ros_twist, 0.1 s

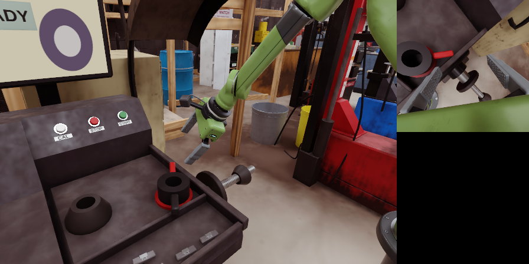R 512 151 944, 53 24 -81, 81 -40 42, 104. Camera 36 456 1243, 74 -53 -42, -58 -82 2

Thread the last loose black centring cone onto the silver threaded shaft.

twist: {linear: {x: -0.017, y: 0.206, z: 0.025}, angular: {x: 0.68, y: 0.14, z: 0.11}}
gripper: {position: 0.104}
